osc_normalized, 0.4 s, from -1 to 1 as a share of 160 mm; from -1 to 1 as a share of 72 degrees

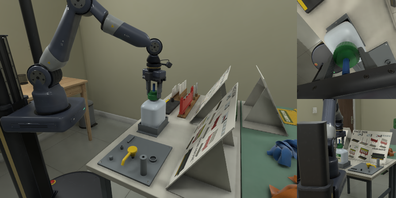R 565 19 184, 0 1 -100, 73 -69 0, 57. Camera 558 -749 450, -2 93 -35, 100 2 0

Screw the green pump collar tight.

[0.002, 0.002, -0.001, -0.001, 0.000, 0.003, -0.25]
